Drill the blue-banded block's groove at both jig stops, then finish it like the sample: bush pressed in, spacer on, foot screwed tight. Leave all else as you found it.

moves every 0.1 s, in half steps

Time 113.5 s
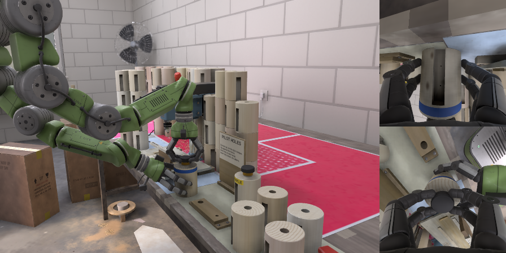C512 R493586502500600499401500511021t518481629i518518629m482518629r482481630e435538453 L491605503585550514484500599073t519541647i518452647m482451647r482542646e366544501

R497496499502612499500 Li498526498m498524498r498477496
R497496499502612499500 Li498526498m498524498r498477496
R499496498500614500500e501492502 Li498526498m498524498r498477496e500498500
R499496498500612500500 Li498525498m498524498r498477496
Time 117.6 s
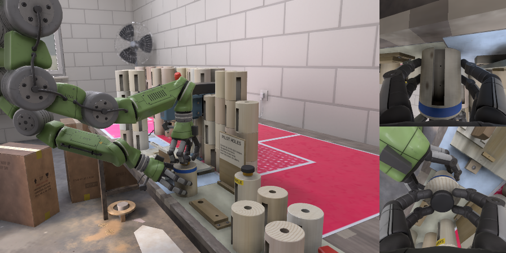C512 R493586502501600500543500590034t518475630i518525631m482525630r482475630e434530453 L491605503585550514484500599071t519540646i518453647m482452647r482541646e366545501

R497498499498388501500 Li498558480m498557481r498447478
R497498499500388500500 Li498558480m498557481r498447478
R497498499500388500500 Li498558480m498557481r498447478
R497498499500390500500 Li498558480m498557481r498447478
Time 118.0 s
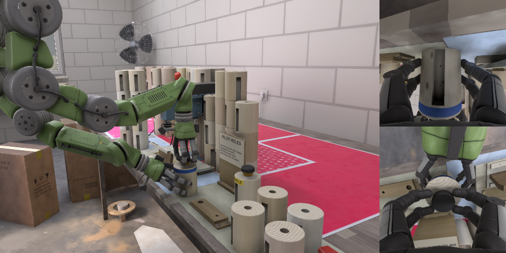C512 R493586502501600500471500596034t518475630i518525631m482525630r482475630e434532453 L491605503585550514484500599071t519540646i518453647m482452647r482541646e366545501

R498498501498388501500 Li498558480m498557481r499447478
R497500499498388501500 Li498558480m498557481r499447478
R497498499500388500500 Lt499462488i498558480m498557481r499447478
R497498499500388500500 Li499558480m498557481r499447478
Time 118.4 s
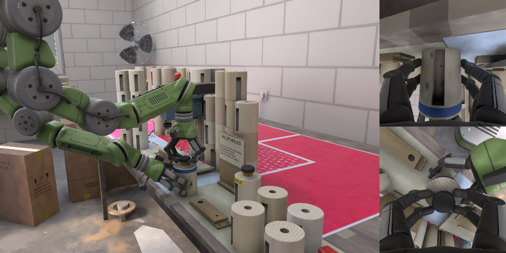C512 R493586502500600500405500532034t518475630i518525631m482525630r482475630e435535453 L491605503585550514484500599071t519540646i518453647m482452647r482541646e366545501

R498498501500388500500 Li499558480m499557481r499447478
R498498501500388500500 Li499558480m499557481r499447478
R497498499500388500500 Li499558480m499557481r499447478
R497500499500388500500 Li499558480m499557481r499447478
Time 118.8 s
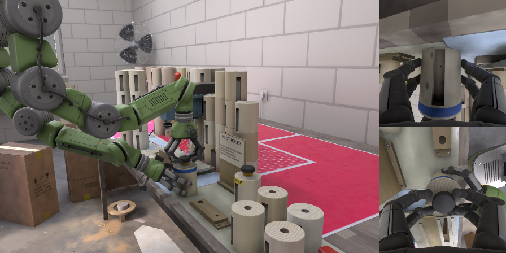C512 R493586502500600500409500459034t518475630i518525631m482525630r482475630e435537453 L491605503585550514484500599071t519540646i518453647m482452647r482541646e366545501

R497498499500388500500 Li499558480m499557481r499447478
R497498499500390500500 Li499558480m498557481r499447478
R497498499500406500500 Li499558480m498557481r499447478
R498498501500428500500 Li499558480m498557481r499447478
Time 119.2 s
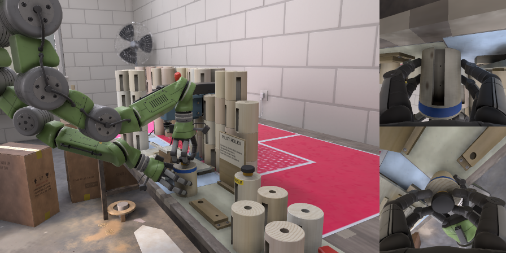C512 R493586502500600500475500403034t518475630i518525631m482525630r482475630e435539454 L491605503585550514484500599071t519540646i518453647m482452647r482541646e366545501

R497498499499460498500 Li498558480m498557481r499447478
Li498558480m498557481r499447478
Li498558480m498557481r499447478
Lt500462488i498558480m498557481r499447478
Li498558480m498557481r499447478
